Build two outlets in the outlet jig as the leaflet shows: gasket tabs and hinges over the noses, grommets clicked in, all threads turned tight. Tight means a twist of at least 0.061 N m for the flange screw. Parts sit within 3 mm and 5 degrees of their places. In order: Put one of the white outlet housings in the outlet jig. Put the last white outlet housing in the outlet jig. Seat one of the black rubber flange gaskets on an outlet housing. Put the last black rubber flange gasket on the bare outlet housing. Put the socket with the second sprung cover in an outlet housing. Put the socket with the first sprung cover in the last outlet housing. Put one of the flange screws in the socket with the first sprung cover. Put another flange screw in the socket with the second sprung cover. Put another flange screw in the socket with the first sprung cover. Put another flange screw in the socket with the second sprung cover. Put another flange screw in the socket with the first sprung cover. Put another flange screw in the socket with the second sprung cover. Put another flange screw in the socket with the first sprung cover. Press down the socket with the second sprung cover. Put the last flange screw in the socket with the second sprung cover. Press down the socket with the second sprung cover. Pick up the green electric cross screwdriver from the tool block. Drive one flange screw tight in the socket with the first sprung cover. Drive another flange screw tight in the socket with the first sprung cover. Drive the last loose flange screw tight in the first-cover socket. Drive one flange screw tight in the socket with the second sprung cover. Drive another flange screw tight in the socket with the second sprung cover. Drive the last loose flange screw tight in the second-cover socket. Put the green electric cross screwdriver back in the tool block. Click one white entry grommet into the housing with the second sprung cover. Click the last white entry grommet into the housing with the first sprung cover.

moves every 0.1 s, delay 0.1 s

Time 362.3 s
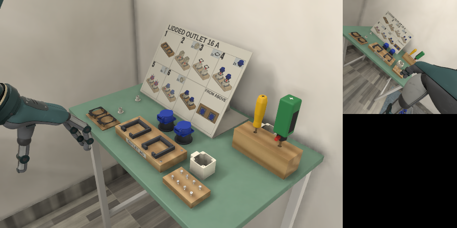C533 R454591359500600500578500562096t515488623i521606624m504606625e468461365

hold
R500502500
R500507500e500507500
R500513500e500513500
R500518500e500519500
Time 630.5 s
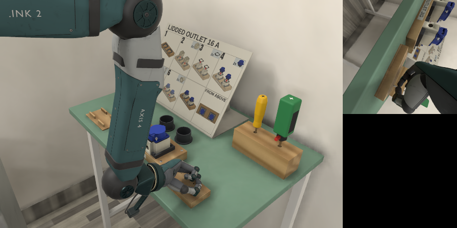C533 R529642390590543491509502600000t518536606i519553608m507543569e493527374

R500500500
hold
hold
R500501500
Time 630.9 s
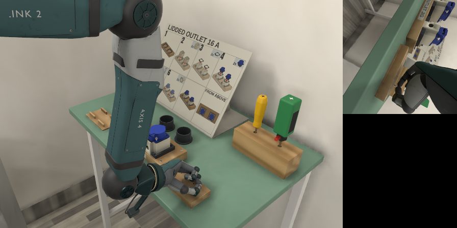C533 R529642390590543491509502600000t518536606i519553608m507543569e493528374

hold
R500501500
R501502500
hold
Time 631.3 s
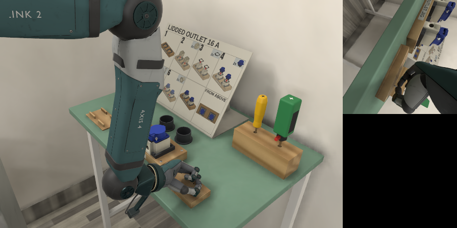C533 R529642390590543491509502600000t518536606i519553608m507543569e493528374

R500500500
hold
hold
hold
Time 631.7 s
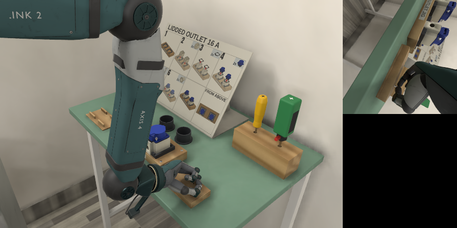C533 R529642390590543491509502600000t518536606i519553608m507543569e493528374

Rt500501500i500499500
Rt500499500i500501500
Rt500496501i500503500
Rt500494501i499506500
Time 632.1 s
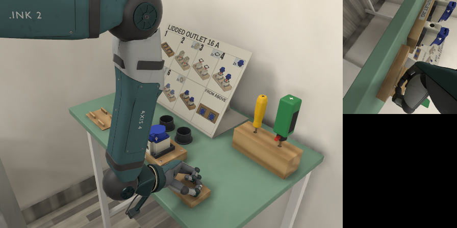C533 R529642390590543491509502600000t518536606i519554609m507543569e493528374

Rt500496500i499508500m500500502
Rt499499499
Ri500503499m500501503
Rm500500502
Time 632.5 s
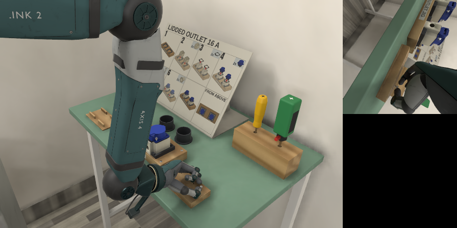C533 R529642390590543491509502600006t518531607i518561608m507543570e493528374

Rm500500503
hold
R500497500m500500502
R500493500
R500489500
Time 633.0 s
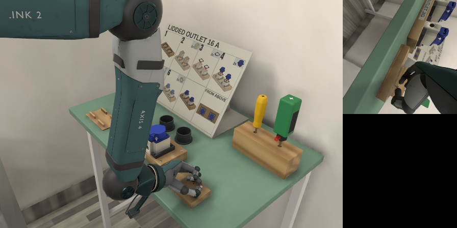C533 R529642390590543491509502600006t517532606i518562608m507543573e493528374

R500487500
R500491500
hold
hold
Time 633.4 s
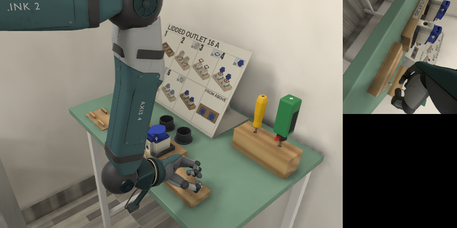C533 R529637390590543491509502600006t517532606i518562608m507543574e493523374

hold
R500498500505504508500
R500495500510508516500
R501493500514512522500
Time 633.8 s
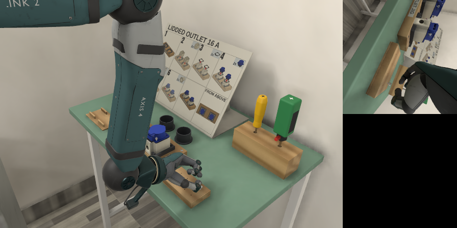C533 R529637390586551490513498599006t517532606i518562608m507543574e493521374

R502492500517517527500
R502491500519521530500
R503491499519524531500
R502492499517525529500
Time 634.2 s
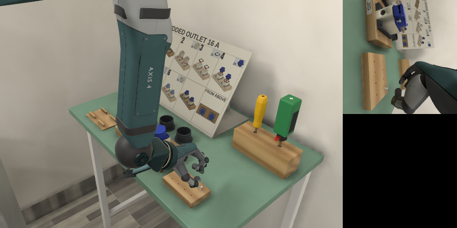C533 R529635390554583488544485589006t517532606i518562608m507543574e494507372

R502493499515524525500
R502494499512523522500
R502495499510521519500
R502497499508518515500
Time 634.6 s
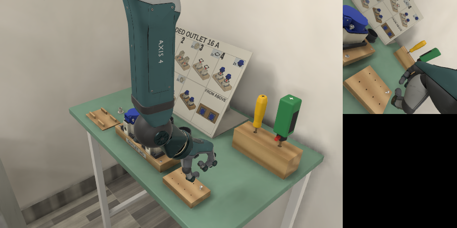C533 R528633390515599494576492564006t517532606i518562608m507543574e493496368

R502497499506515512500
R501498499503508507500
hold
hold
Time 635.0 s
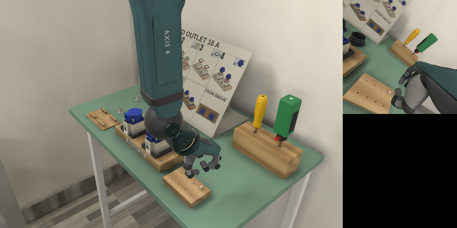C533 R528632390500600500587500549006t517532606i518562608m507543574e493492366

R500500500
Rt501497505i499504507
Rt501486514i497517515
Rt502469518i497533516
Rt499465512i498534509
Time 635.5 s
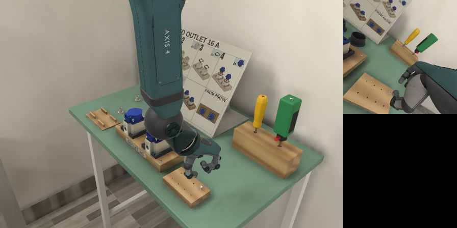C533 R528632390500600500587500549019t518524616i516573620m507543574e493492366

Rt498471504i500526501
Rt497484499
Rt498492499
hold
